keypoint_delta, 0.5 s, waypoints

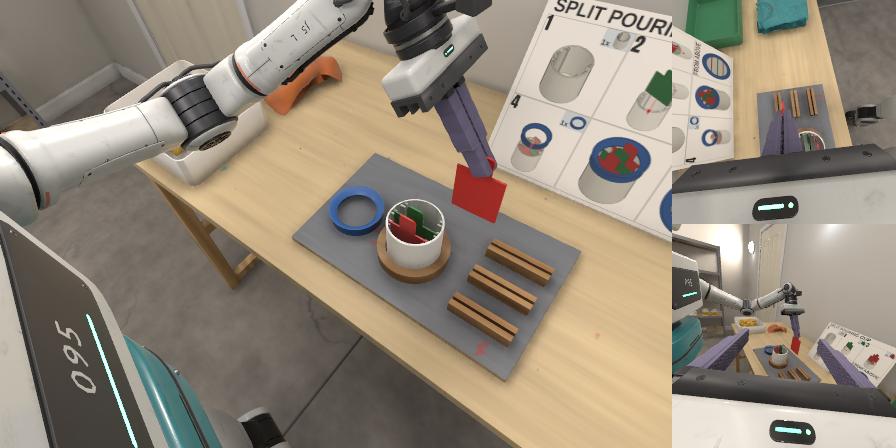R 173 261 -14, -32 7 95, 95 -1 32, 128. L 139 398 368, 43 84 -34, -63 1 -77, 2. Base. Camera 1424, -10 80 59, 99 12 0

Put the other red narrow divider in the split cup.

R500500500 L435510525501501502496501494 B500500500
